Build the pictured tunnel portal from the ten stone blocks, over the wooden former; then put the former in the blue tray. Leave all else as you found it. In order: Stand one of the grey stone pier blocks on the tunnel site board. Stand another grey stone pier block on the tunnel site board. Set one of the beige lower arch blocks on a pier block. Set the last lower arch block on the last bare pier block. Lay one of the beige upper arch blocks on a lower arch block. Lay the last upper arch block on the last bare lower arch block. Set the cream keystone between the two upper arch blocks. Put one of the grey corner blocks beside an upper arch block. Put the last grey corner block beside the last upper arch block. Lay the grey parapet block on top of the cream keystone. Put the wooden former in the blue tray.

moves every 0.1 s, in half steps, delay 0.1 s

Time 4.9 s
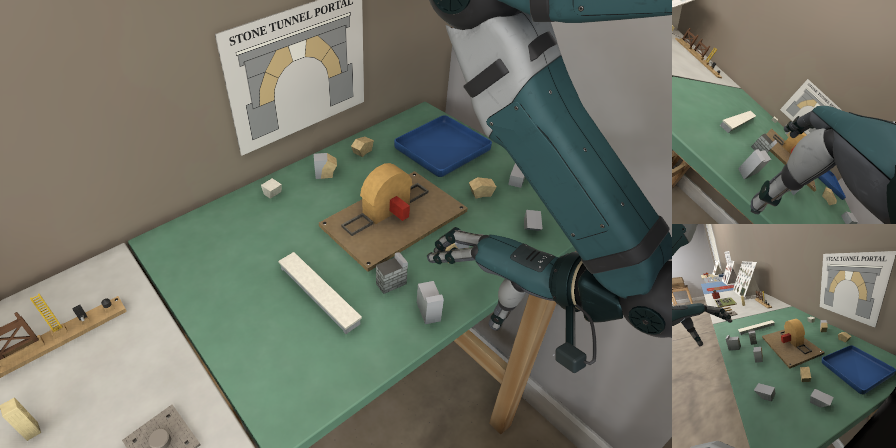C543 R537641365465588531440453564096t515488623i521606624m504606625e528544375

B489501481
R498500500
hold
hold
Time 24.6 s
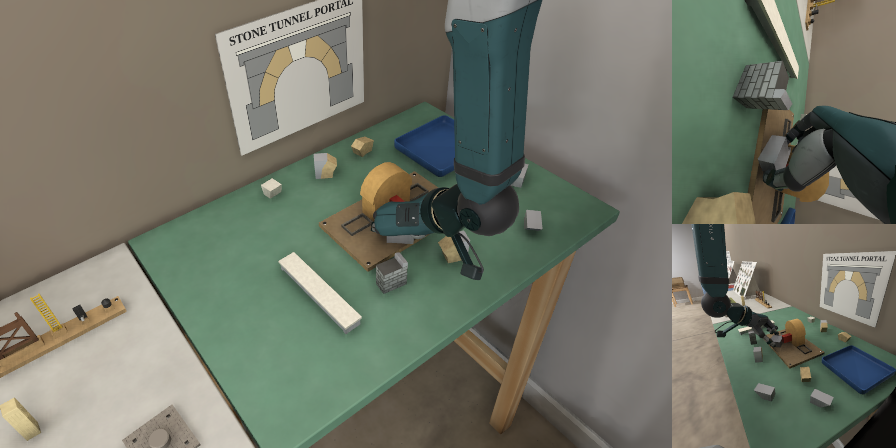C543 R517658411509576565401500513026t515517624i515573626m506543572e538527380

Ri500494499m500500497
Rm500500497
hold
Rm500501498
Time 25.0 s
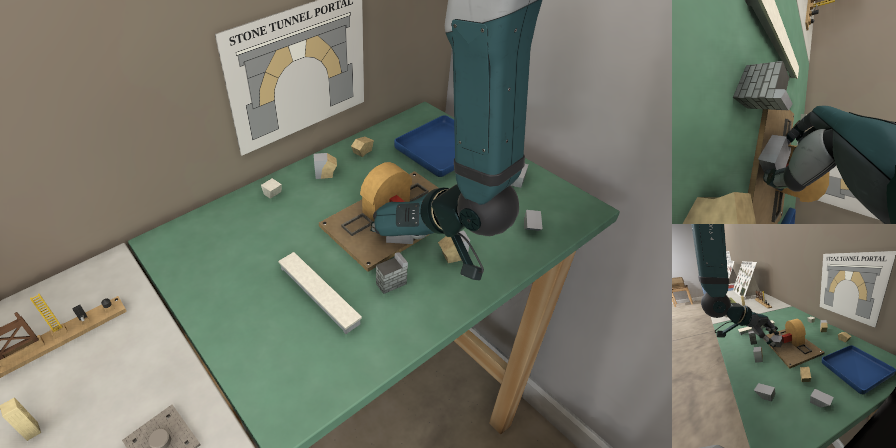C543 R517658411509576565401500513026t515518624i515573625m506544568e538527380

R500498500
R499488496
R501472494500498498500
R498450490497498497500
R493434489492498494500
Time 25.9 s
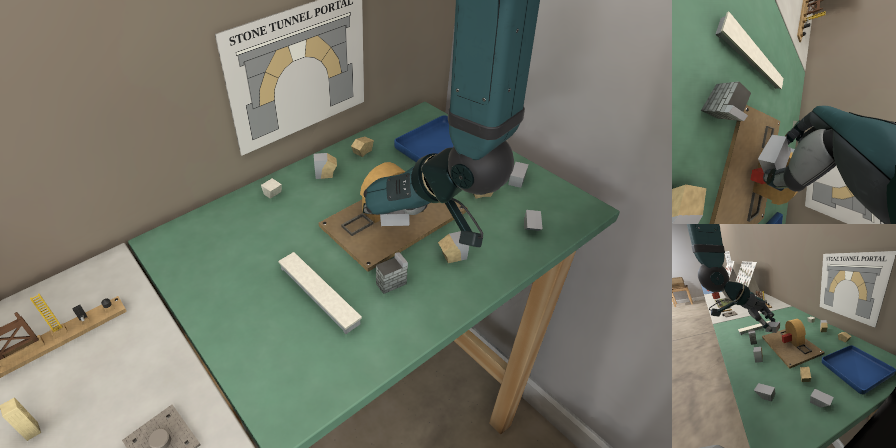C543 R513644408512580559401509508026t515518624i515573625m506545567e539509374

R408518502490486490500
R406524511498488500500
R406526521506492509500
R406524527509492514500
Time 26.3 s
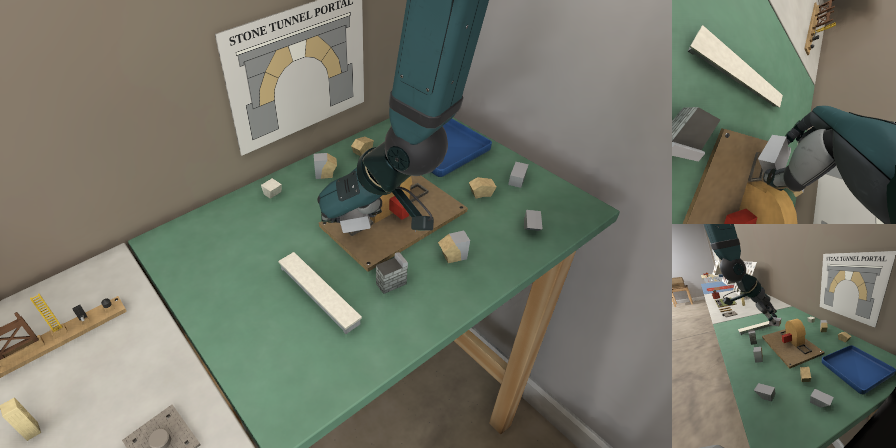C543 R495647408514583554402518498026t515518624i515573625m506545567e534511369

R406522529512494516500
R408522529514494517500
R412522528514494517500
R419522524511494514500
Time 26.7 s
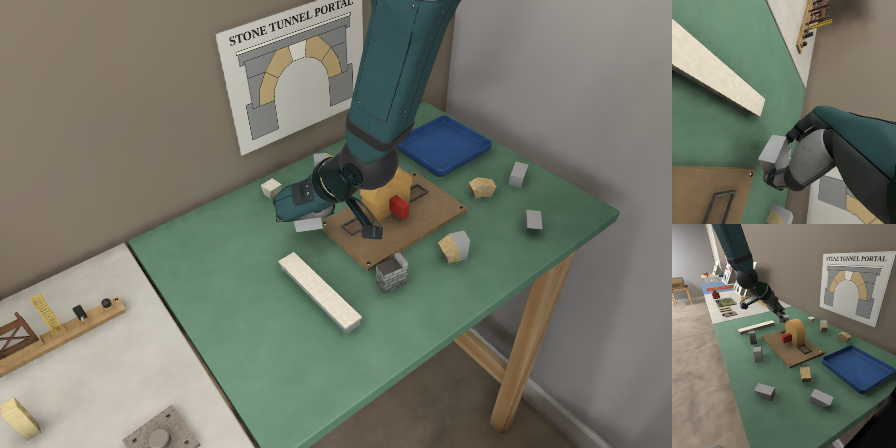C543 R476652415503580560401508494026t515518624i515573625m506545567e528523368

R442520517507496511500
R465518508504498507500
R484510502
hold
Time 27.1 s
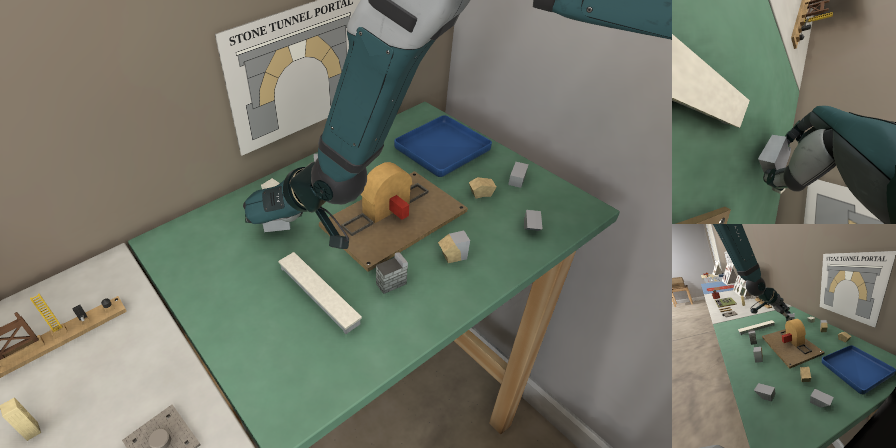C543 R463656419496577564400502492026t515518624i515573625m506545567e525534368

hold
hold
hold
R500504498506496501500
R502508498513492501500
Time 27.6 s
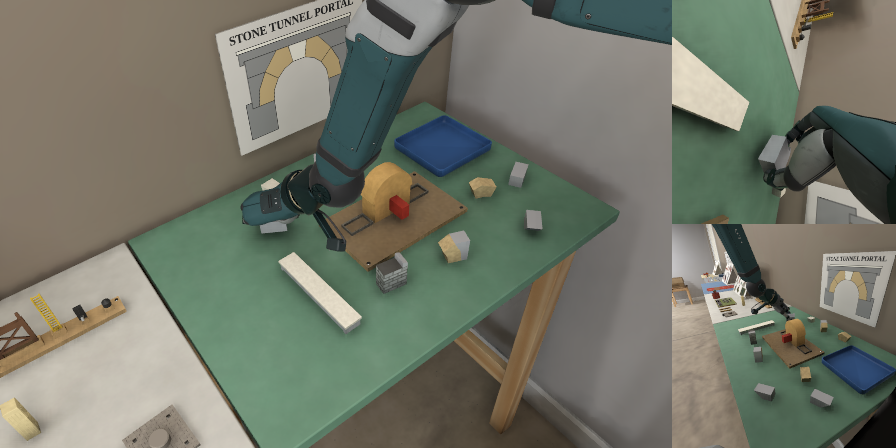C543 R462657419495576565400501492026t515518624i515573625m506545567e525535367

R502512498513492501500t500505499i501495499
R502514498
R502514498502498502500
R500512500t500504500i500496500
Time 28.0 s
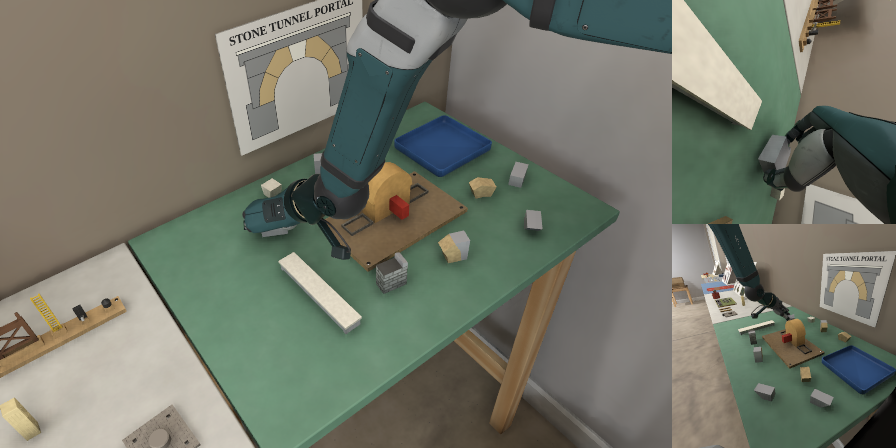C543 R462659419492571569401501487027t515517624i515574625m506545567e525538367

Rt500501500i500499500
R500502500500500500500t500499500i500501500
Rt500497500i500503500
Rt500495500i500505500
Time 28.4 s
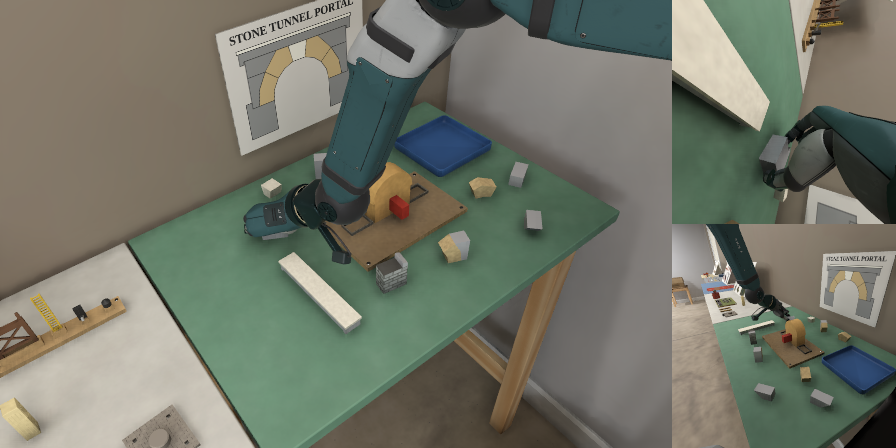C543 R462660419491571570401501487028t515516624i515575625m506545567e525540367

Rt500492500i500509500m500499503
Rt500495500m500499505
Rm500500505
Rm500500504
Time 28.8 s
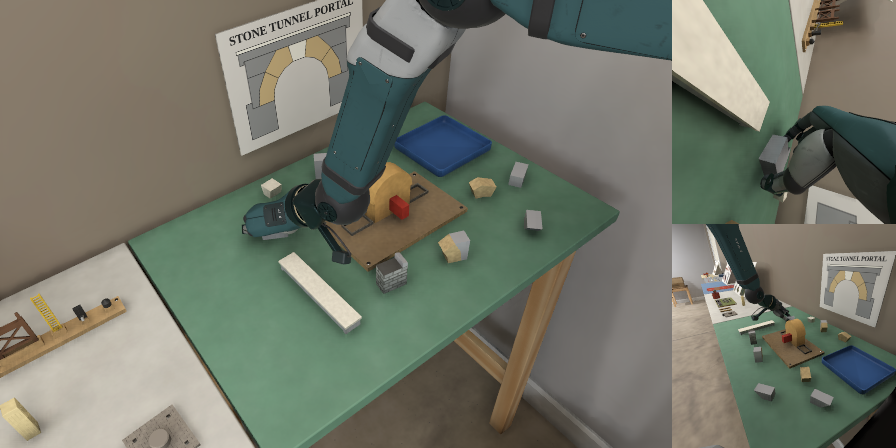C543 R462660419491571570401501487039t515510624i515583626m506543570e525540367

Rm500500503
hold
hold
R500488500
R500476500498502500500
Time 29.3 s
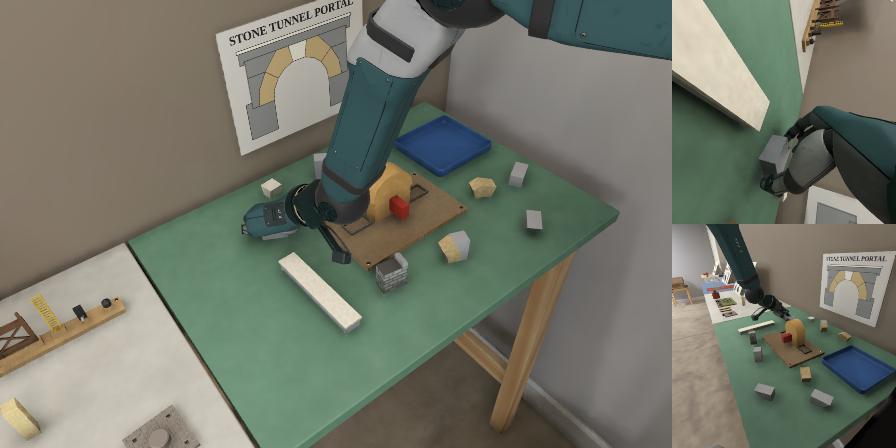C543 R462660419491571570401501487039t515509624i515584625m506544574e525540367

R500474502491508506500
R501480504482518512500
R501484504468530522500
R499482506457540528500
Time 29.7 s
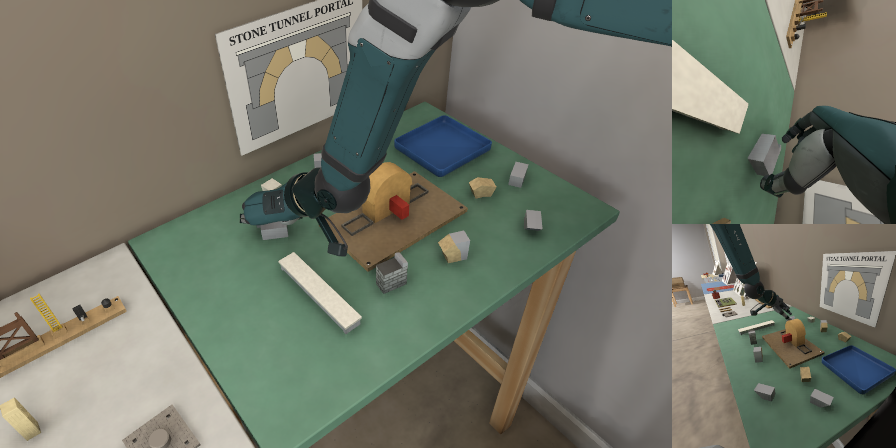C543 R462656419492577564400494496039t515509624i515584625m506544574e525535367

R499482506452546533500
R502484508450548534500t500501500i500499500
R502486508451548536500t501506500i501494500m500500499
R504488507451550536500t500501500i500499500m500500501
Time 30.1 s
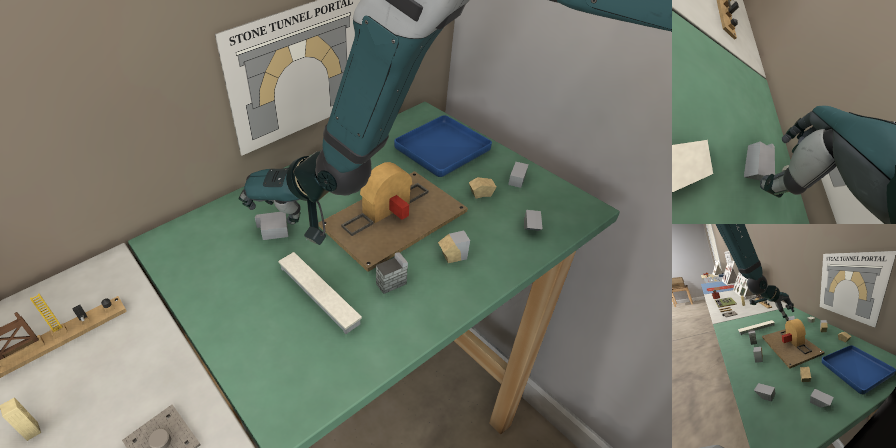C543 R462653419489592536409476534039t515510624i515584625m506544574e527532369

R504490507451550536500t501507500i501493500m500500499
R504490507451550536500t500499500i500502500m500500501
R506490507451550538500
R506490507453550537500
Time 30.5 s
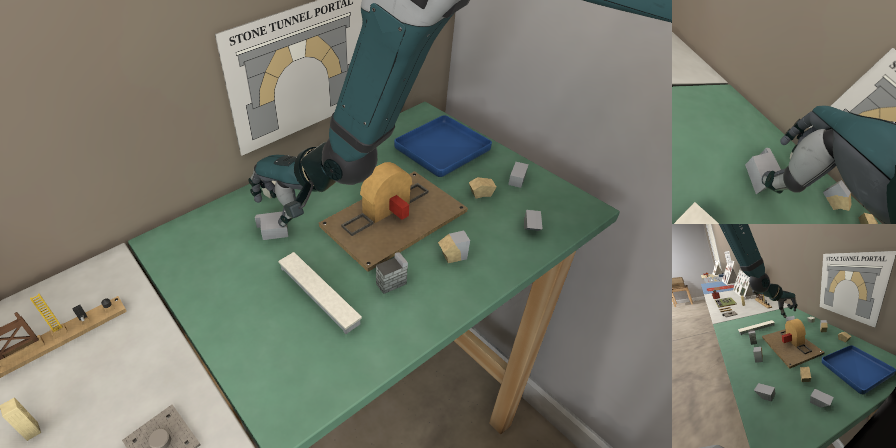C543 R462651419472596509436474572033t515514624i516580626m506544574e529530371

R505492505453550537500t500498500
R505496505455548537500
R505504505460542532500
R505510503469534525500
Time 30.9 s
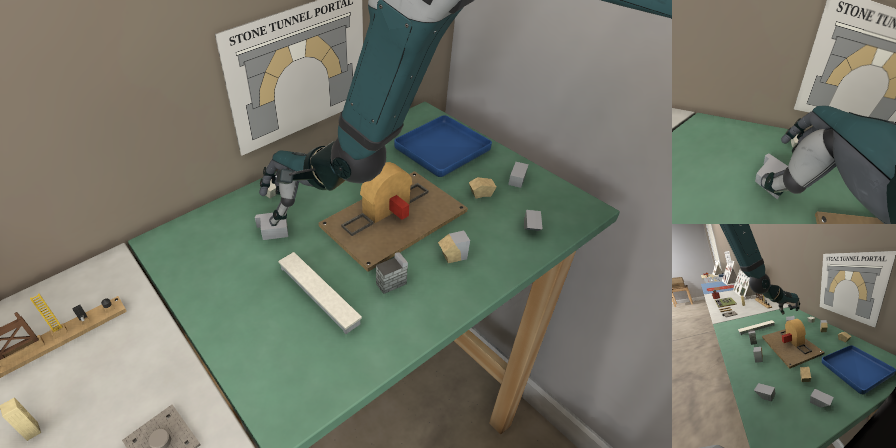C543 R462649420447585492471490595036t515512624i515582625m506544574e530529372

R504518501481520517500
R502522502492510508500
R502516502
hold
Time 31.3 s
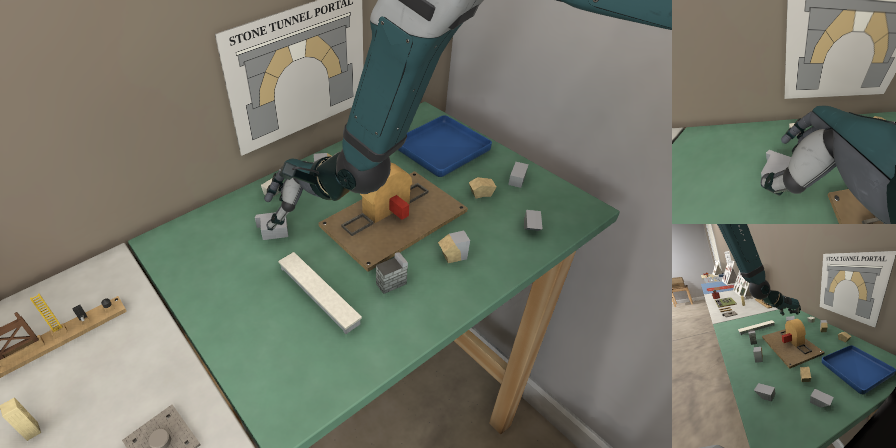C543 R462653420438578490485500599036t515512624i515582625m506544575e530533373

hold
hold
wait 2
R500518498501502504500
R500534498499504506500t500505500i500495500
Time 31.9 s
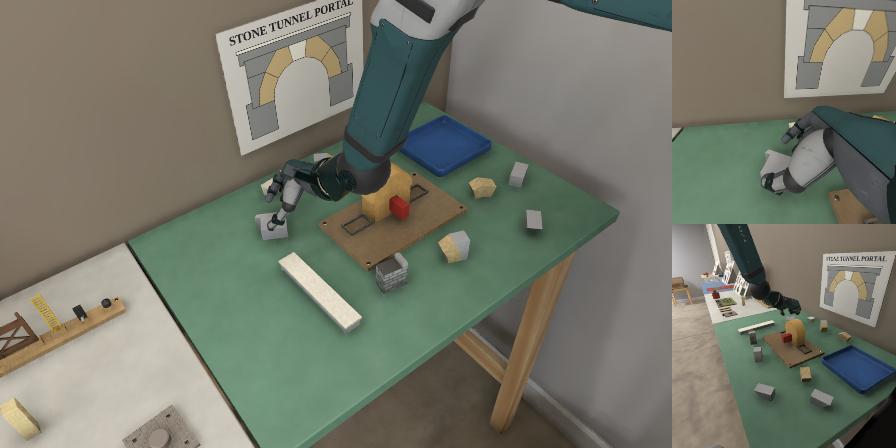C543 R463653420438578490485500599036t515512624i515582625m506544575e530534373

R500542498
R498536500t500505500i500495500
R500522500500500502500t500504500i500495500
Rt500504500i500495500
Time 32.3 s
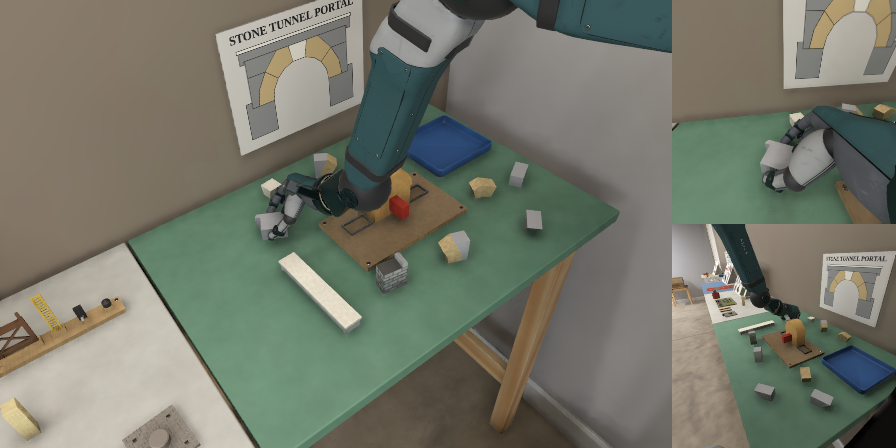C543 R462660420436576491486500599030t515516624i515578626m506544575e530542373

Ri500495500
Rt500504500i500498500
Rt499500500i499500500
Rt500503499i500496499m500500499
R500500500500500498500i500495499m500500497
R500500500500496492500t500504499
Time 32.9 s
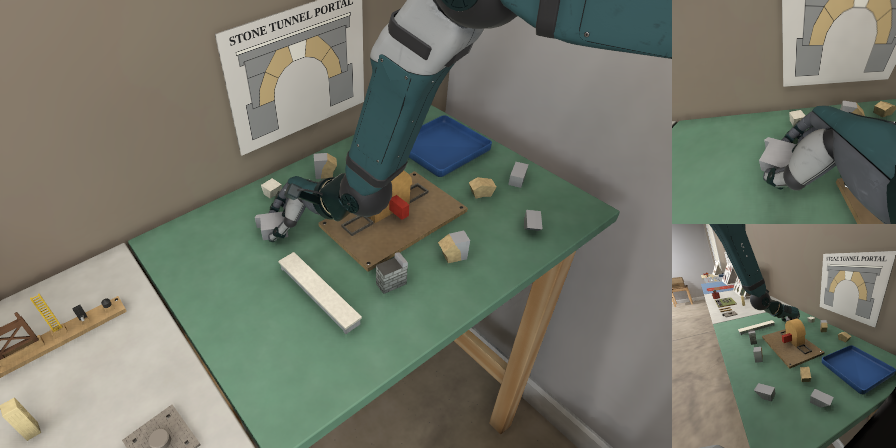C543 R462661420435575491486500599025t515519624i515574626m506544574e530543373

R498498502503490485500t500504500m500500497
R494498501508480472500m500500497
R492496502510470461500m500500497
R492496502513462456500
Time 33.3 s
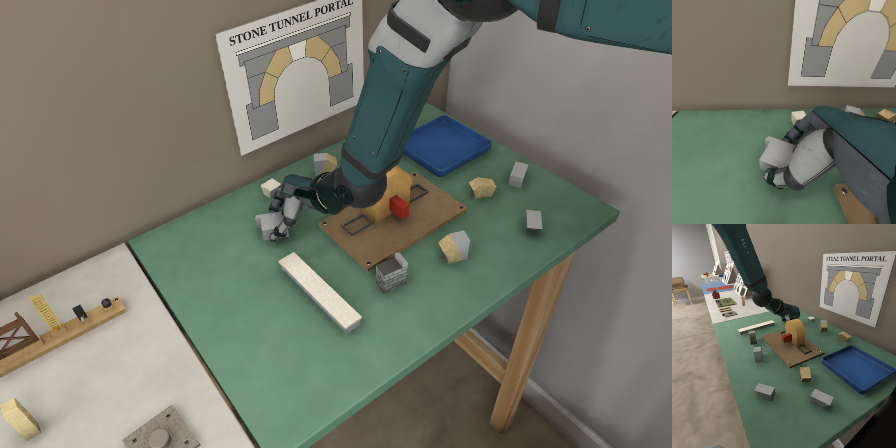C543 R462661420445582488479500598024t516519624i515573625m506544571e530541373

R492496500515458460500
R491496498518454463500
R491498498521452465500
R491498498522452468500
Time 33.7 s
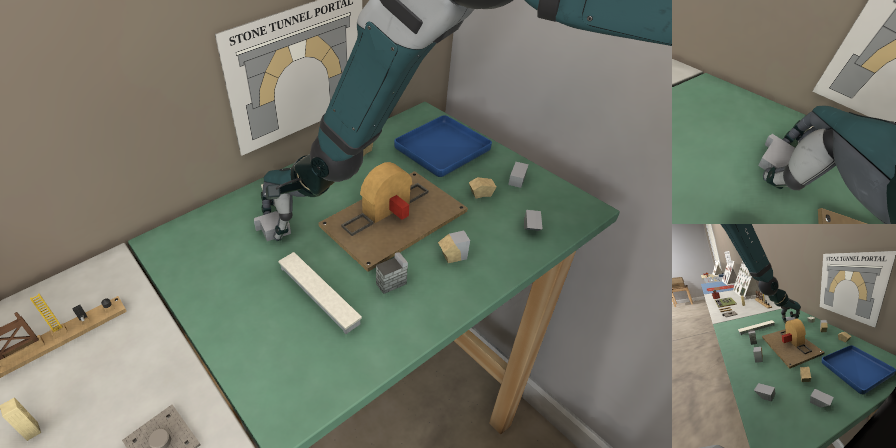C543 R462661420475596487451499587024t516519624i515573625m506544569e529538372

R493498495522452472500
R494500493525450474500
R494500493528448477500
R496500493531450481500
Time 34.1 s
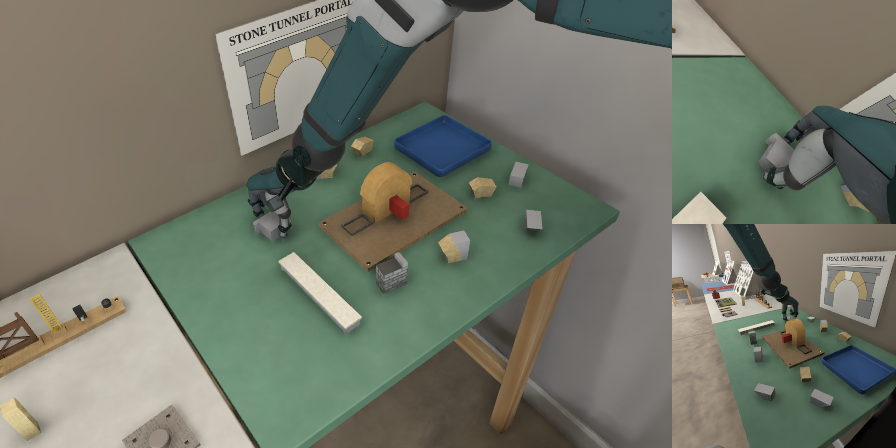C543 R461661420499600499423500564024t516519624i515573625m506544569e528538371

R496500493533450482500
R498502492535452484500
R500502492536452488500
R502502491539454491500
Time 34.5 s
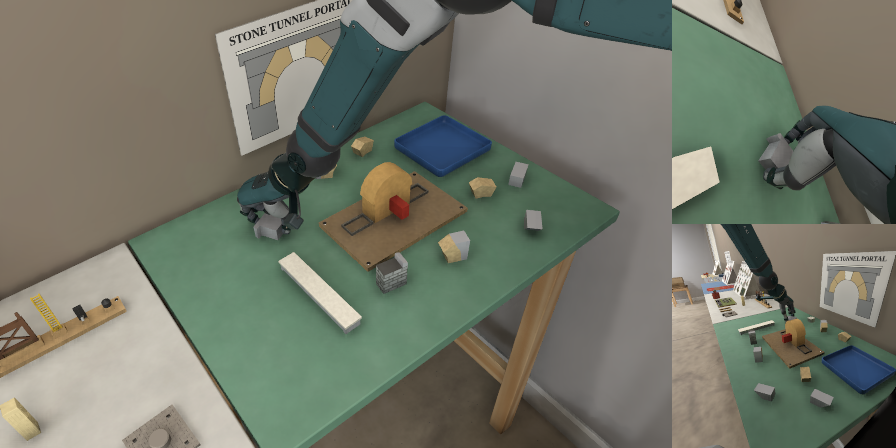C543 R461661419508597524405500532024t515519624i515573625m506544569e526538369

R502504491541458493500
R504504491544460496500
R505504493545466500500
R503504495535476500500
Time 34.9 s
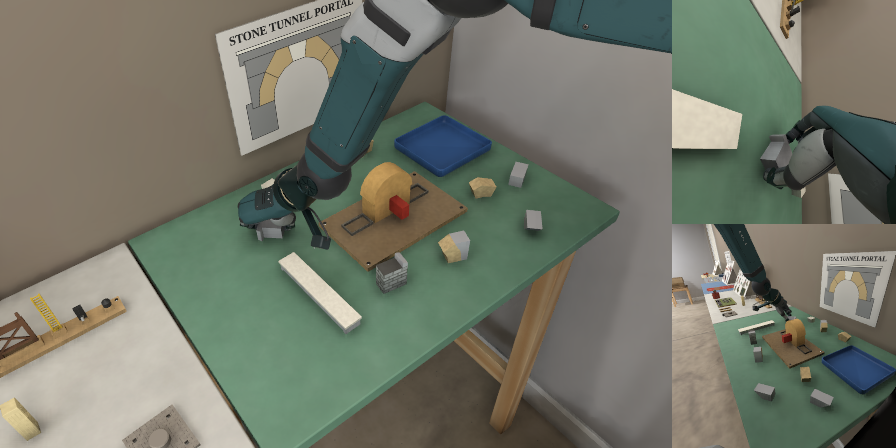C543 R461661419501584554400500501024t515519624i515573625m506544569e525538368

R502504498523484501500
R502502498513492501500
hold
hold
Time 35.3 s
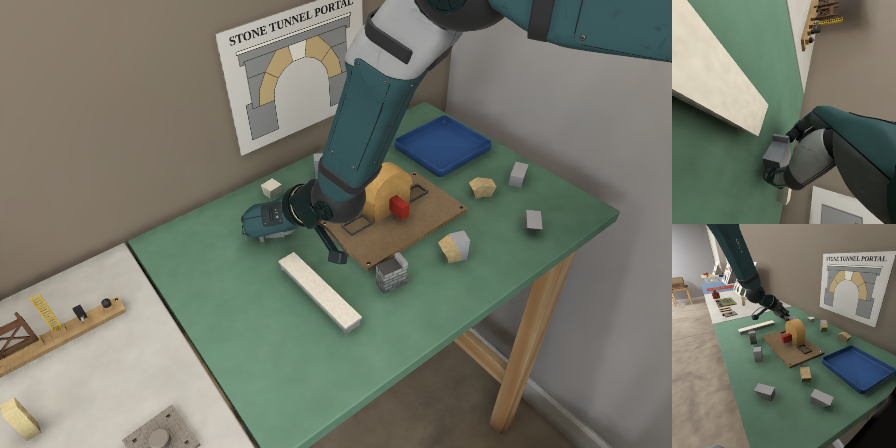C543 R461661418492573568401500488024t515519624i515573625m506544569e525540367

hold
R500490502498502500500t499507499i501493499m500500499
R500480502497504503500t499508499i501492499m500500497
R500480502486514511500
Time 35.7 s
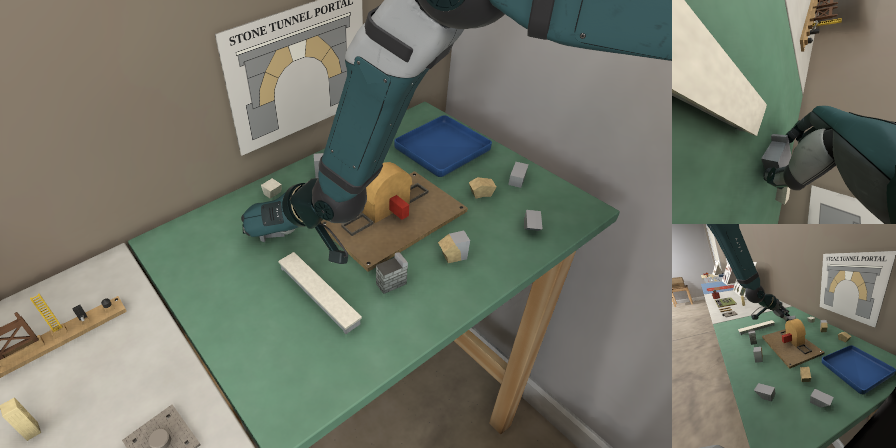C543 R461660419492573568401500489024t515519624i515572625m506544568e525540367

R500486502476524520500t500508499i501492499m500500497
R501490504466536530500m500501497
R501490506457544538500
R501488506452548542500
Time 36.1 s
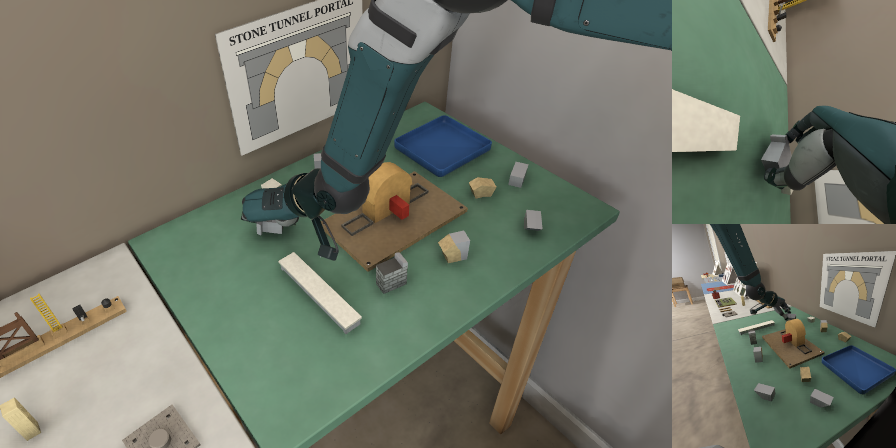C543 R462658419491584554402483510024t514519624i515572625m507544564e525537368

R504490507452548544500
R506492507453548545500
R506494507451546546500
R505494505451546546500
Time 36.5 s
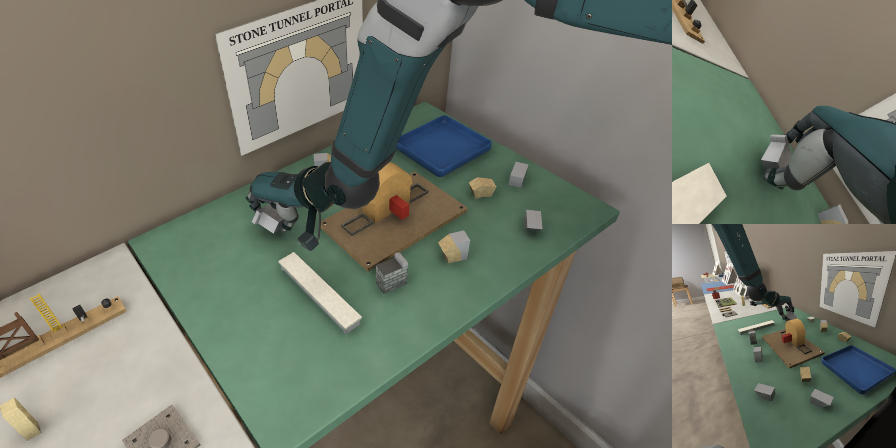C543 R462656419476593527422465551024t514519624i515572625m507545563e527536370

R506494507451544546500
R508494506451544548500
R507496505451544548500
R507498505451542548500
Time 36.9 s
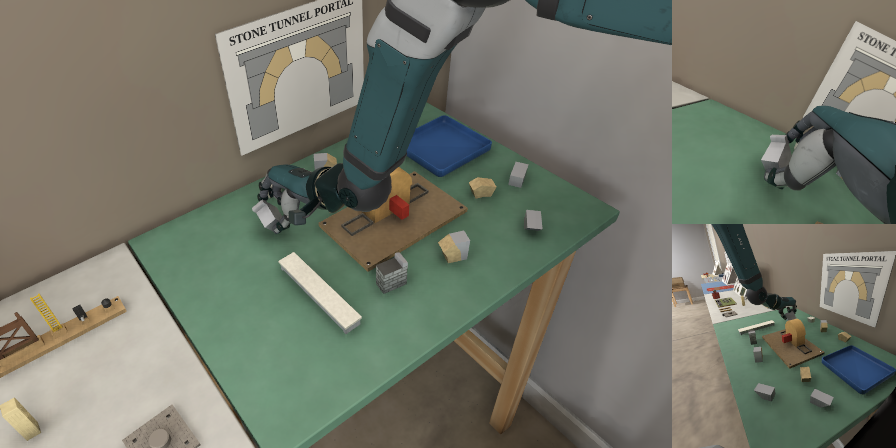C543 R462654419450586506456469584024t514519624i515572625m506545563e529537372

R507498505451540548500
R507496505455536545500t502509499
R507498503462530539500
R507498503475520526500
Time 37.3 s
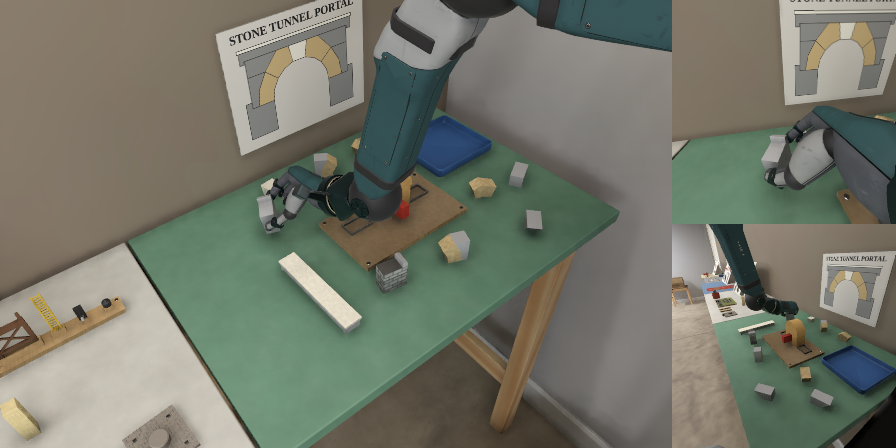C543 R462653419425566497489491599024t514520624i515572625m507545563e529540373

R505498503487512513500
R503500503493506506500
R500500502498502502500
hold
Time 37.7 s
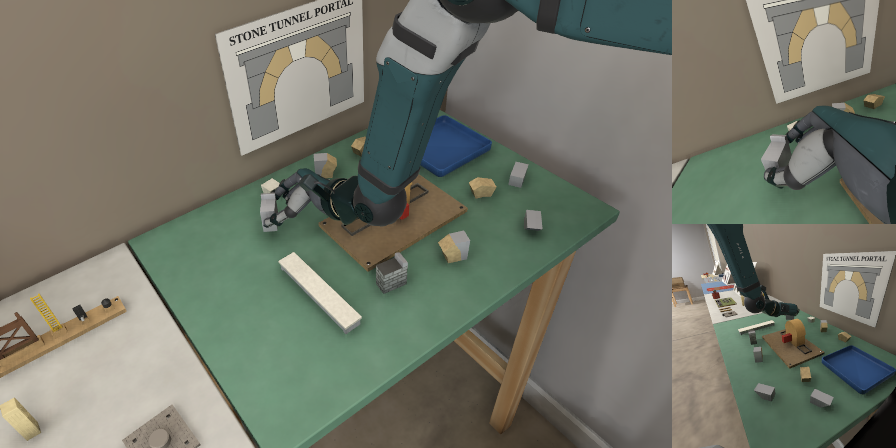C543 R463653420419558498497501600024t515520625i515572625m507545563e530542373

hold
hold
R500510500507496494500t501507499i501494499
R498520500512492491500t501506499
R500524500t501505499i500495499m500500501
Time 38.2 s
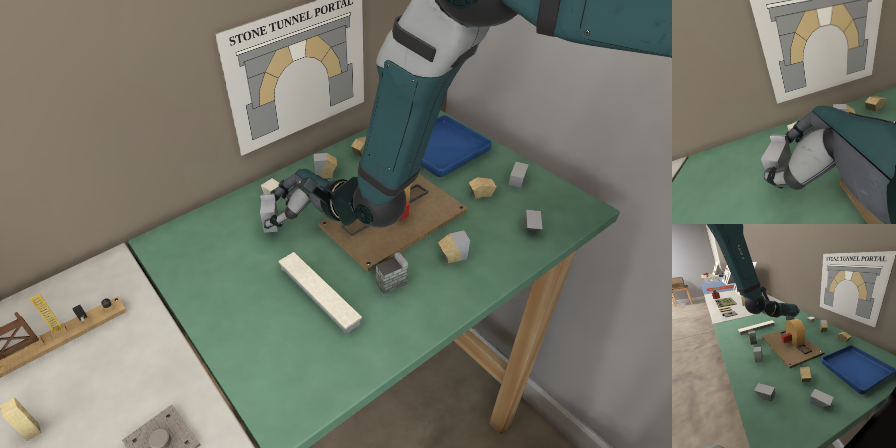C543 R462654420420560498495497600024t515520625i516572626m507545563e530542374

R500518500503498497500m500500502
R500510500502496491500t501504499i500496499m500499503
R496500501502492483500
R494498501503486469500i500497500m500500502
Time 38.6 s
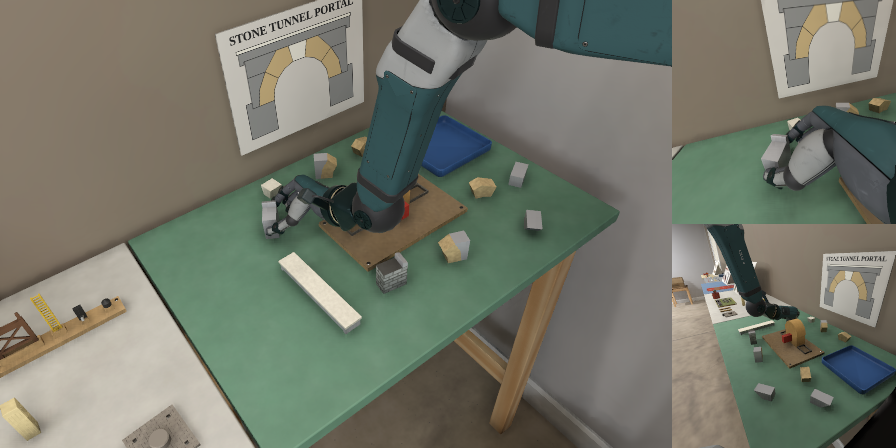C543 R462657420424564497491494599024t516519624i515572625m506544566e530546373

R492496502507478457500m500500502
R492494502510472453500t499504500
R492494500512466452500
R492496500514462454500m500500501
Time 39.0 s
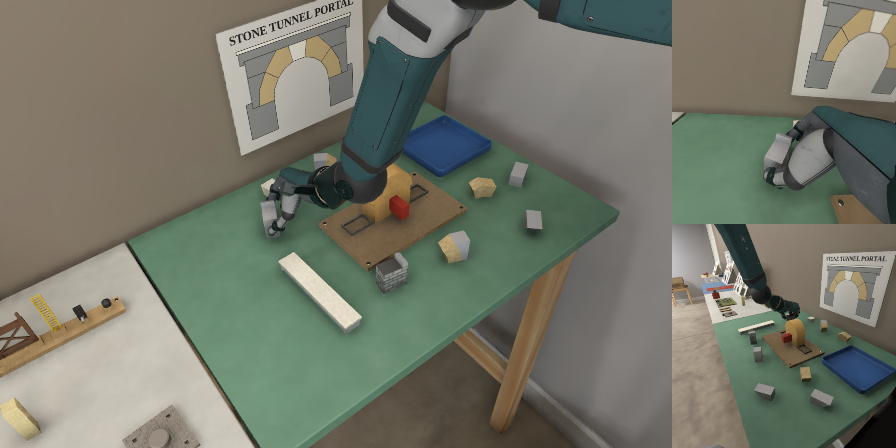C543 R462657420447584491473493596024t516519624i515573626m506544568e530538373

R492498500517460457500
R492498500520456461500
R491498498521454465500
R493498495524454468500
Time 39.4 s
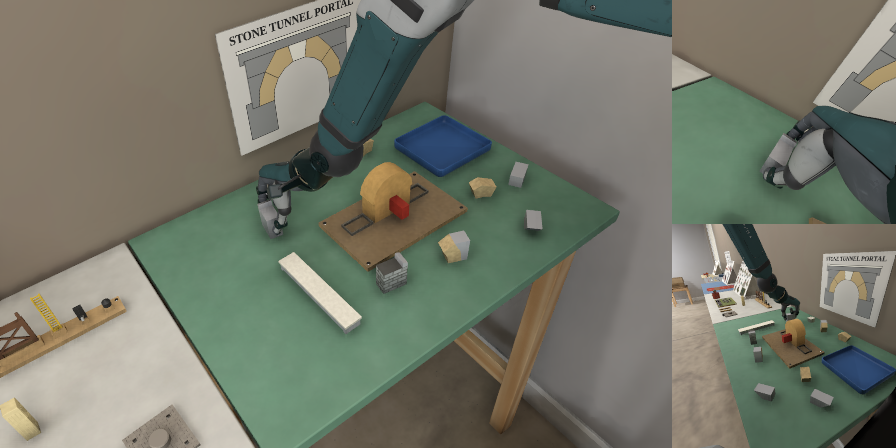C543 R461657420478597492444494583024t516519624i515573626m506544568e529535372

R495500495526452472500
R495502495529452473500
R497502495530452477500
R498504492532452480500t497503499i501496499
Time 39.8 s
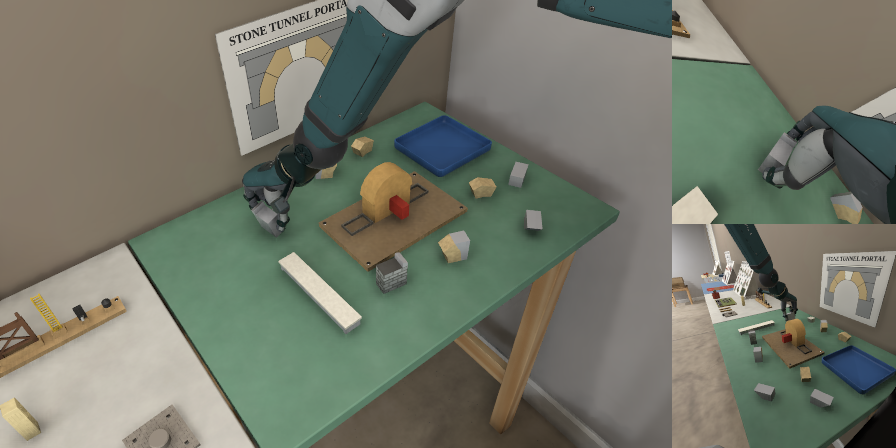C543 R461657420498600507418494557024t517519625i515573626m507544569e528534371

R498504492535452482500
R500506492538454485500
R503506493541456489500
R503506493543460492500
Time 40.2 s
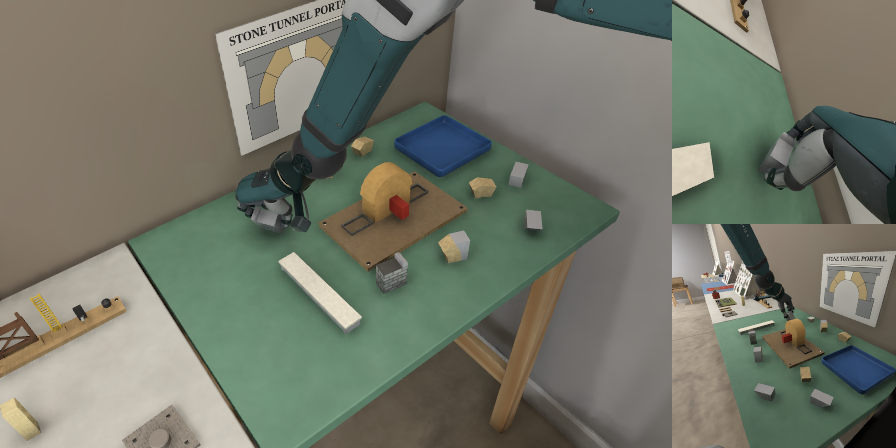C543 R461657419503594534403494525025t515519624i516572625m507544569e526534369

R503506493542464495500
R503506493532474497500
R501502496522484499500
R500502498513492501500t501504500
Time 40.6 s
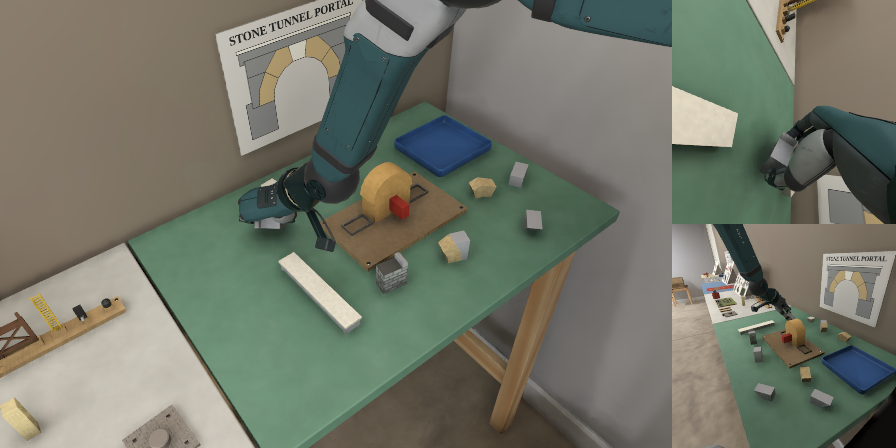C543 R461658419496582557400495501024t514519624i516573625m506544569e525536368

hold
R500500500
hold
R500500502498502500500
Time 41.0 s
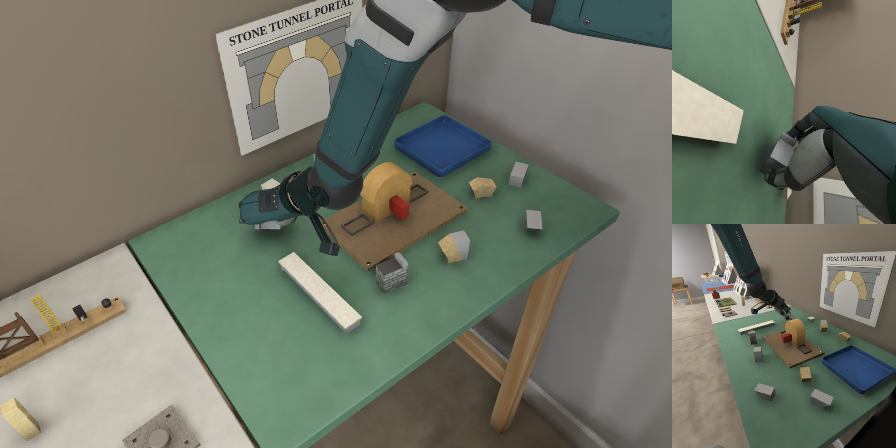C543 R461658419495580560400494499024t514519624i516573625m506544569e525536367

R499498506490508500500
R498496511482514502500t502504500
R499496513479518505500
R499498513482516504500
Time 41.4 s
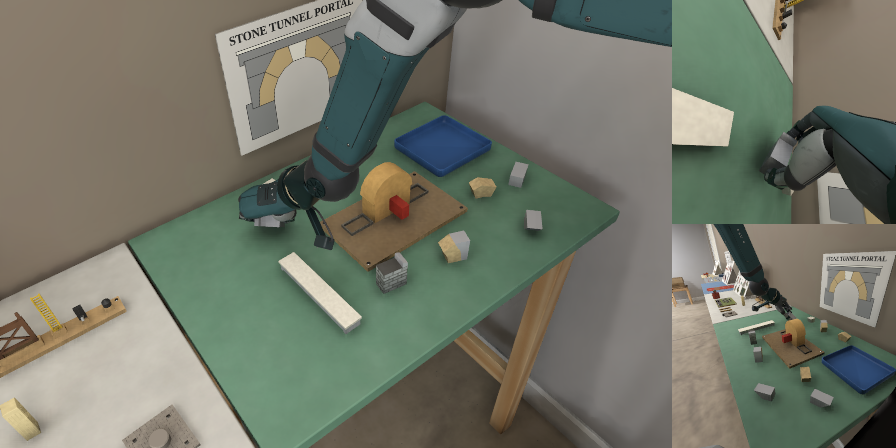C543 R461657420498585553400493506024t514519624i516573625m506544569e526536368

R501500512488512503500
R501502512
R502502510498504502500
R502504510498504502500
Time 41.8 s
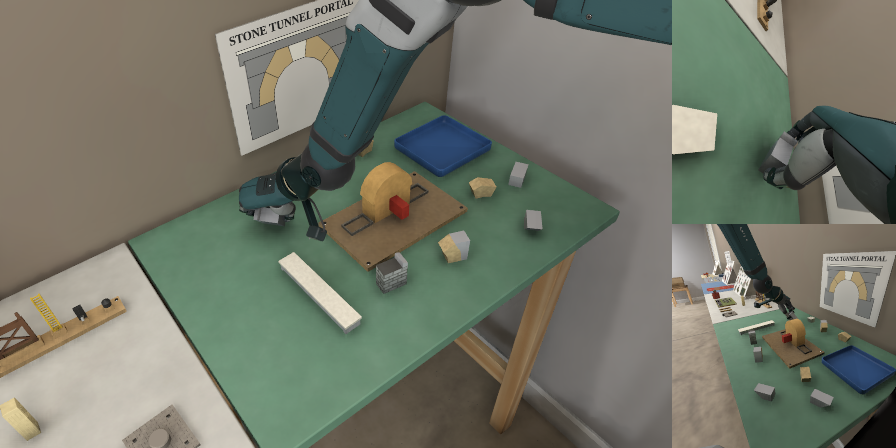C543 R461657422500588547401493514024t515519625i516573625m506544569e526536369

R502504510
R502506510498502500500
R500508510498504500500
R500510510
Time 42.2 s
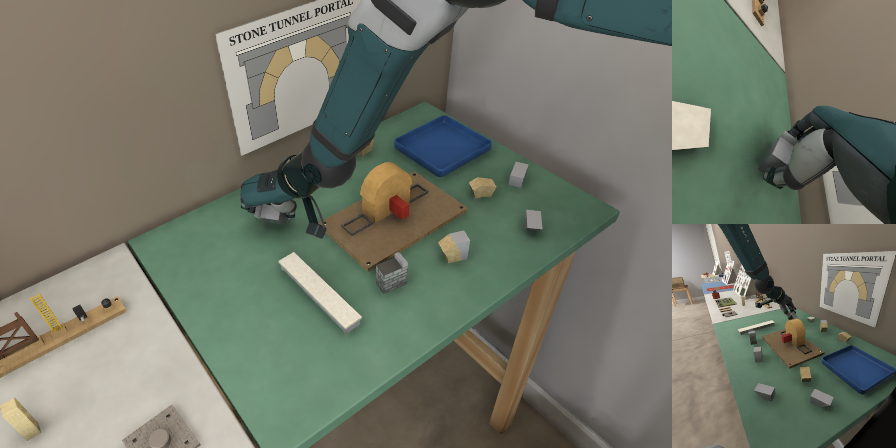C543 R462658424500589546402492517024t516519625i516573625m507544569e527537370

R502508508
R501504504500500500500
hold
hold
R501502504490510502500t500503499i500497500m500500501
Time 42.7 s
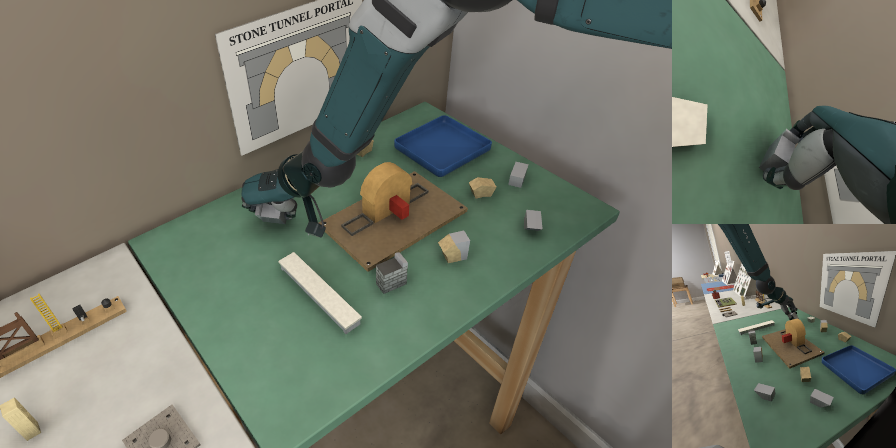C543 R462658425501589545402492518024t516519625i516573625m507544569e527538370

R502502508481518506500
R502502510477522507500t500502500i500498500
R502502510479522507500t500502500m500500502
R504502509479522509500
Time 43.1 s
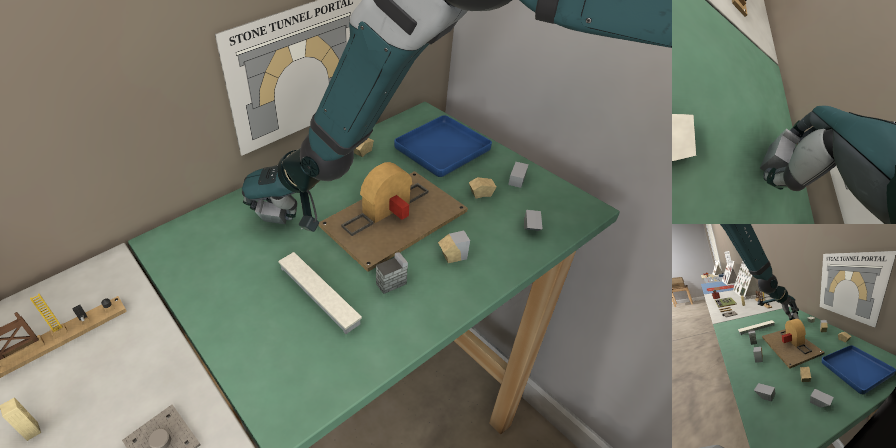C543 R462659426502594535405491529024t515519624i515573626m506544569e528538371

R506502507481524508500
R506502507481524508500
R506504507483522508500m500500501
R504504507489514507500
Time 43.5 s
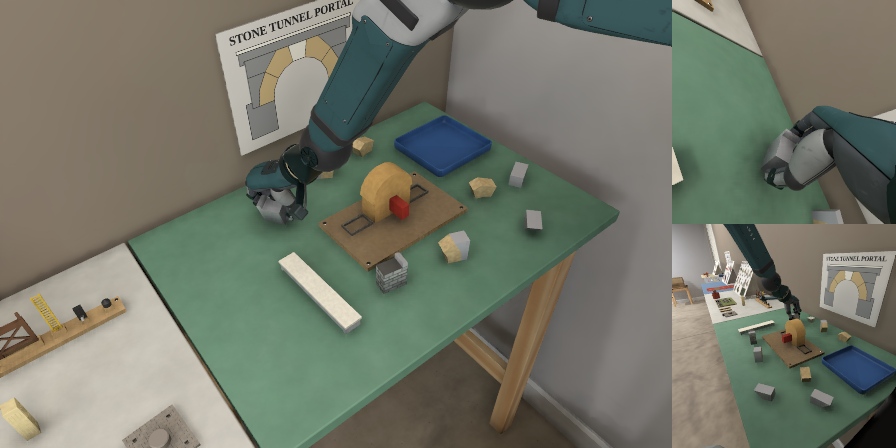C543 R463659427501598521412491546025t515519624i515573626m507544571e529538372

R503506505495508503500
R503508505
R505508505500502500500t501502500
hold
